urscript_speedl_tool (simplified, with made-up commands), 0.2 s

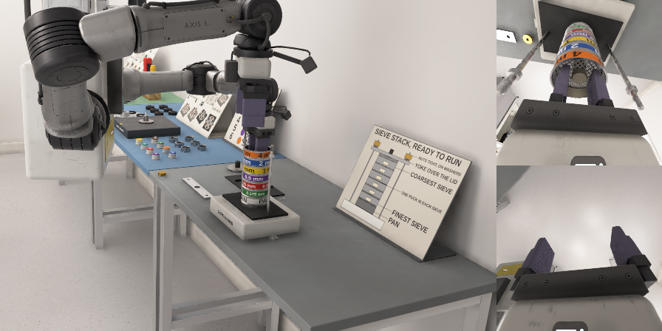R 16 238 1075, 0 100 0, 12 0 -99, 94. L 56 487 1728, 0 100 0, 45 0 -89, 31. Base. Camera 721, 2 30 95, 100 -5 0

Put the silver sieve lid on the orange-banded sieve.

right: speedl(in_tool([0.000, 0.000, 0.000, 0.00, 0.00, 0.00]), a=5)
right: rq_move(0)
left: speedl(in_tool([0.002, -0.007, -0.073, 0.00, 0.00, 0.00]), a=5)
left: rq_move(172)
set_base([0.000, 0.000, 0.00])
